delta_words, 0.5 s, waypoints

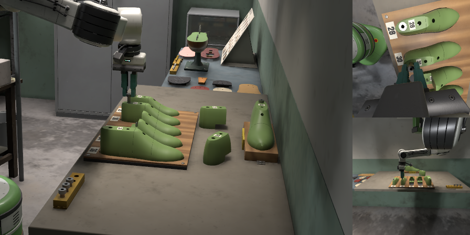R -123 461 1669, 1 100 6, 99 -1 -11, 15. Base. Camera 566, 2 31 95, 100 -5 0

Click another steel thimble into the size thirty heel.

R down 32 close 15 B500500500
